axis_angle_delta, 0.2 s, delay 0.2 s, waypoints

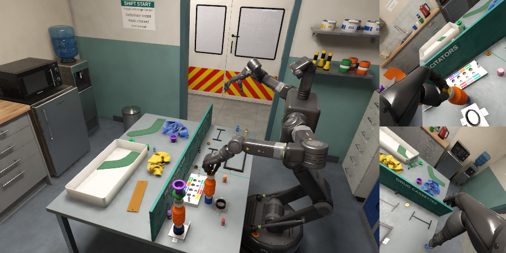R 416 -130 392, 0 0 -100, 100 0 0, 96, tips 15 -12 123, 21 106 124, 4 106 125, -13 107 122, -28 104 102. L 376 517 213, 0 0 -100, -100 -6 0, 6, tips 15 -36 125, 24 -55 125, 7 -58 125, -10 -42 59, -21 -41 54. Base. Camera 171 1434 1009, 29 -81 -50, -94 -35 3

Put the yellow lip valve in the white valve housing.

right position: 0.0 0.0 0.0; rotation: 0.13 0.99 -0.01 0.2
left position: 0.0 0.0 -0.2; rotation: 0.16 0.01 -0.99 0.5; gripper: 0.0; thumb: 0.0 -0.7 -0.2; index: -0.1 0.4 -0.1; middle: 0.0 0.4 -0.2; ring: 0.0 0.1 0.1; little: 0.0 0.0 0.1
base: 0.0 0.0 0.0
